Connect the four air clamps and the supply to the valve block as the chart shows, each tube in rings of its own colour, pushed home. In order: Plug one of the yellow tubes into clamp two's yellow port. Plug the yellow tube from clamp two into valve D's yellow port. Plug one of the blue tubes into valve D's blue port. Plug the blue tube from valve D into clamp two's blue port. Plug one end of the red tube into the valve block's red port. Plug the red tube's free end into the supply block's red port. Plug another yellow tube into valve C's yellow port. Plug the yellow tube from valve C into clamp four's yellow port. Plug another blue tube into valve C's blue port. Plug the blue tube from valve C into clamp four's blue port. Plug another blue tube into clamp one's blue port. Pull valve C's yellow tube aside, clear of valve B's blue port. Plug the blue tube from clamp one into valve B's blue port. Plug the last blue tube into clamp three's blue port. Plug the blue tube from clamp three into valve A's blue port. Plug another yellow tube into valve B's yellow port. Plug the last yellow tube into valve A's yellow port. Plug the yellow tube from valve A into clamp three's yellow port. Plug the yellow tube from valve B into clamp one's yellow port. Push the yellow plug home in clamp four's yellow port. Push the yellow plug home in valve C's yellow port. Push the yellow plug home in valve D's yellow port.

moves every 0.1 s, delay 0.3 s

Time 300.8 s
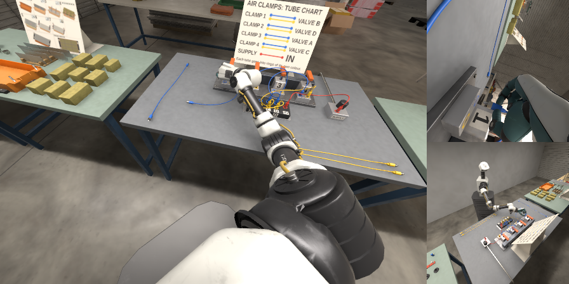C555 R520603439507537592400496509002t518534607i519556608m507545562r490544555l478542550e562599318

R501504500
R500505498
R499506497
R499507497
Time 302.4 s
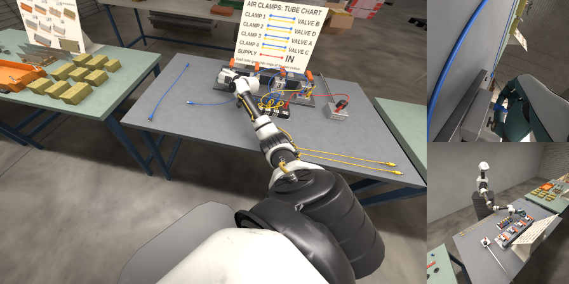C555 R520609440507535593401496509001t515535606i519556608m507545563r490543556l478542551e561601317

hold
R500509499
hold
hold
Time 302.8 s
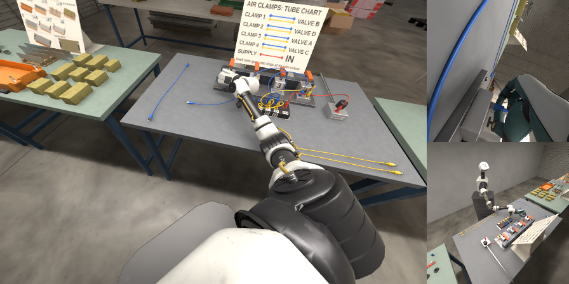C555 R520609440507535594401496509001t515535606i519556608m507545563r490543556l478542551e561601317

R500504499
R500500499
R500498499
R500497498
hold
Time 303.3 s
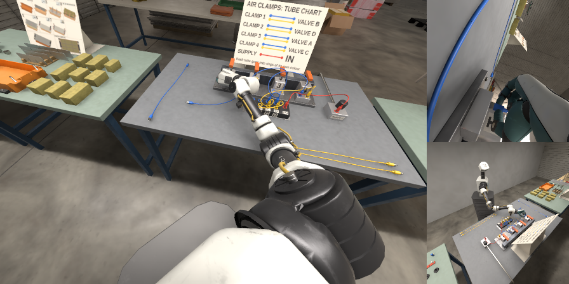C555 R520609440507535593401496509001t515535606i519556608m507545563r490543556l478542551e561601317

hold
Rt504514493i503486492
Rt501505498i500495498
Rt500499500i500501500
R500498499t500496501i500503500
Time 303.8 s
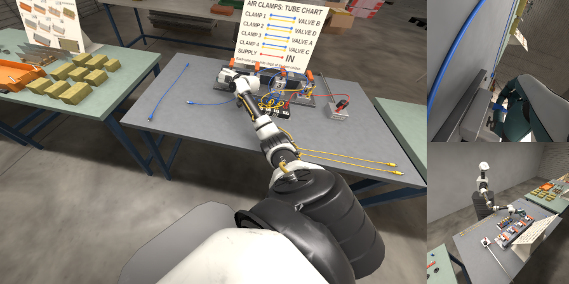C555 R521609439507536593401496509001t516535606i519556608m507545563r490543556l478542551e561601316

Rt500495501i500505499
Rt500492499i499510499m500499505r500498504l500499504
Rt501495500m500498507r500499504l500499503
Rt501498500i499505500m500498507r500498507l501498506
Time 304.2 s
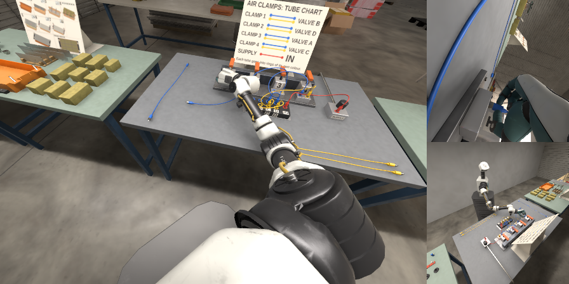C555 R521609439507536593400496509004t516533606i518558608m507545563r490543556l478542551e561601316

R499497497t501501500i500501500m499500506l500500503
R499496494i500499500m499500505r500500504l500500503
R499494490r500500502l500500502
R499492486r500500502
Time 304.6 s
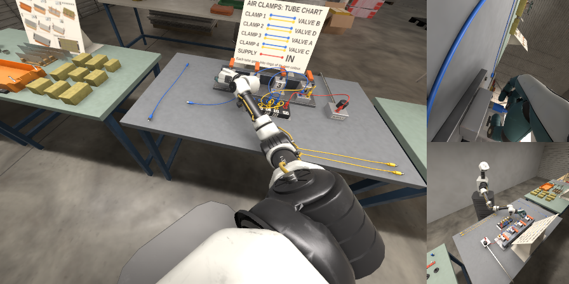C555 R521609439507536593401496509015t517526607i517568608m507543569r490541560l478540555e561601316

R499489483
R499481484498501500500r500500501l501500501
R500473488494502501500r500500501
R503469492488504503500
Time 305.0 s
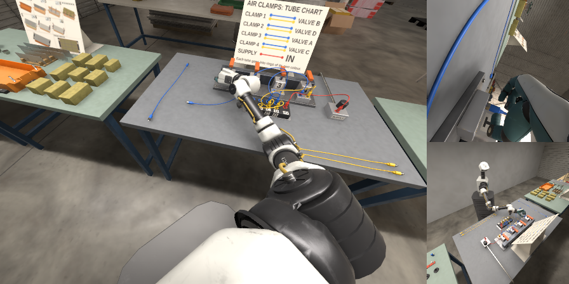C555 R520608436507536593400496509013t517527606i517567608m506543574r490540565l478540558e564601314

R507470495482506504500l500499501
R514471496478508505500
R520473495475510505500
R529474494474512506500
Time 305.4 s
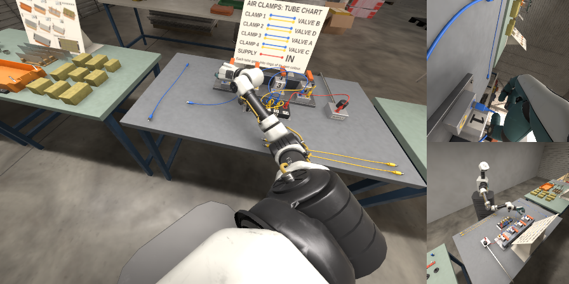C555 R521599431509544589401495513013t517527606i517567608m506543574r490540566l479540559e568598315

R537476493475513507500
R544479491475514508500
R547485488476513509500
R549498485476513509500
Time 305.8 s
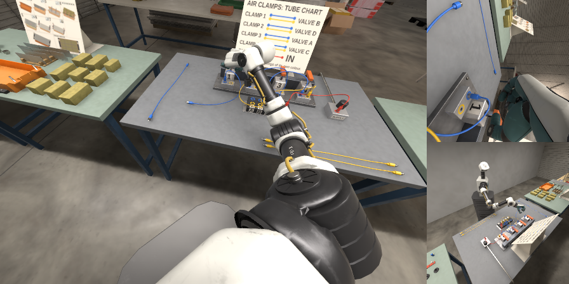C555 R529590429516572568404495528013t517527606i517567608m506543574r490540566l478539560e567588323

R549513482477512509500
R544525482479510509500
R540531482482509508500
R534530483487507507500
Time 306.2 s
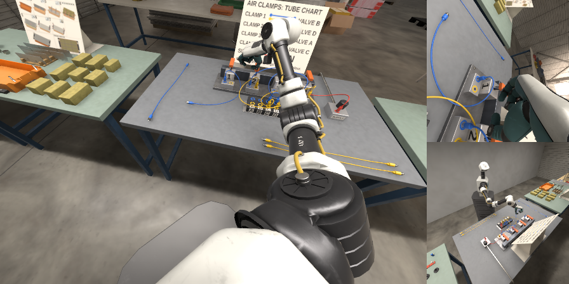C555 R549586424515592535412497547013t517527606i517567608m506543574r490540566l478539560e571576327

R530526485490506506500
R526520487493505505500
R520516489495504505500
R512508492
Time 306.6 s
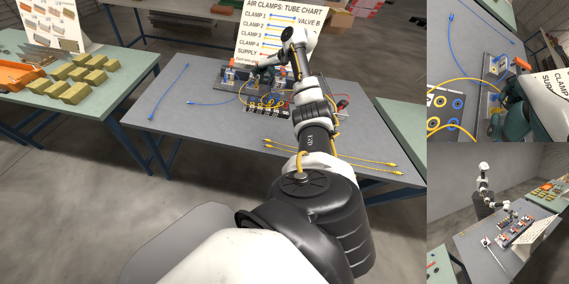C555 R565599416506599508419500558013t517527606i517567608m506543574r490540566l478539560e578571324

hold
hold
hold
hold
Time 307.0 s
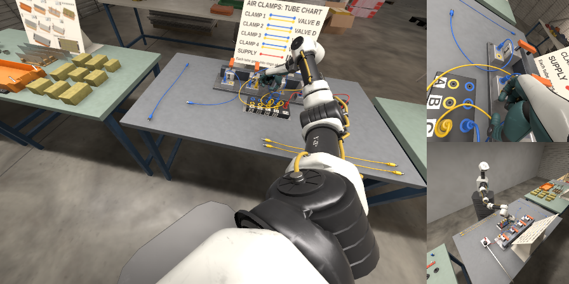C555 R574606413500600500422500563013t517527606i517567608m506543574r490540566l478539560e582570321

hold
R500509497
R501519496
R501523496
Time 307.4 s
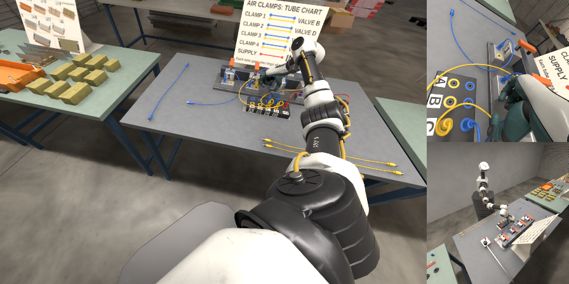C555 R574606413500600500422500563013t517527606i517567608m506543574r490540566l478539560e582570321

R501520497t500505500i500495500
R500515497
R499510497i500495500
R499504497i500495500
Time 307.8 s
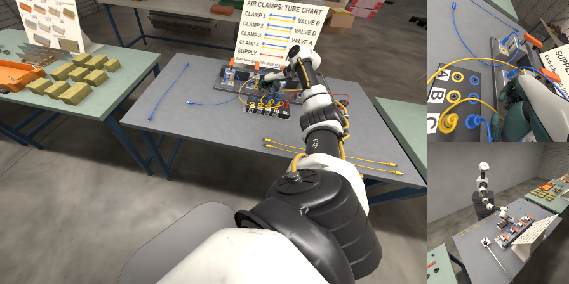C555 R574614412500600500422500563013t517527606i517567608m506543574r490540566l478539560e583572320

Ri500495500
Rt500501500i500495500
Rt500503500i501495500
Rt500503500i501495500
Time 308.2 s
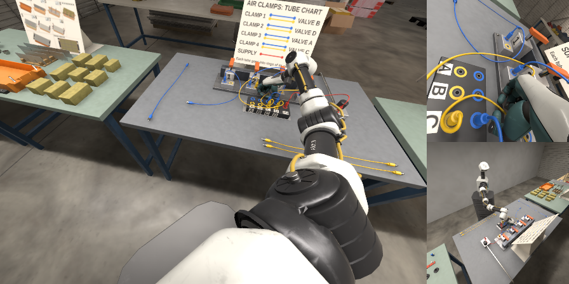C555 R574619412500600500422500563005t517532606i518561608m506543574r490540566l478539560e582574320

Rt500504500i501494499
Ri500495499
Rt500503500i500495499
Rt500503500i500495499
